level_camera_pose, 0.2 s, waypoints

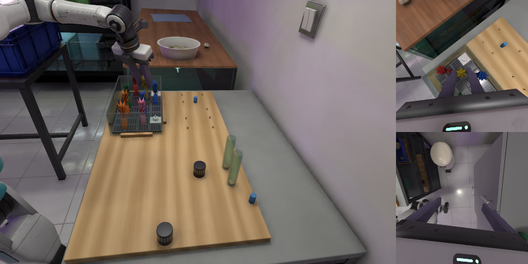R -98 254 -207, 0 100 0, -8 0 -100, 128. L -183 386 827, 14 93 35, 93 0 -38, 33. Base. Camera 486, 4 59 80, 100 -6 0
R475563198500600500492500400128 L454596457514593535593500462033 B500500500

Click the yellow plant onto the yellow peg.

R476563198
